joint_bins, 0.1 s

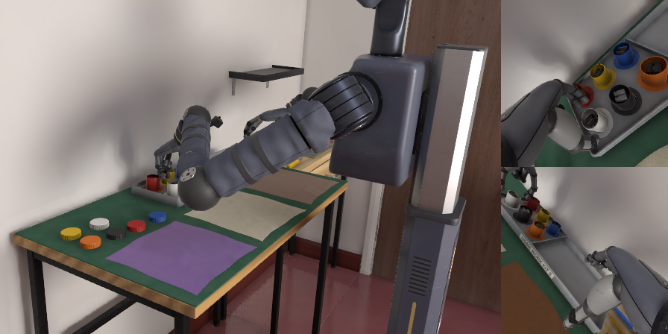R joints 70 84 -88 124 -133 28 -142, 496 -283 122, 27 12 -96, 87 41 29, 96, tips 15 -12 123, 21 106 124, 4 106 125, -13 107 122, -28 104 102. L joints 50 25 -55 98 29 -81 45, 593 76 69, 0 -1 -100, -99 16 0, 58, tips 15 -10 124, 23 -83 125, 6 -83 125, -10 -40 66, -22 -39 60. Torso joints 650. Base. Camera -226 1129 541, 45 -84 -31, -87 -49 5

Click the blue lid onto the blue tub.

128 128 128 128 128 128 128 255 128 128 128 128 128 128 128 128 128 128 128 128 128 128 128 128 133 131 133 133 127 124 154 128 128 128 128 128 128 128 128 128 128 128 128 128 128 128 128 128 128 128
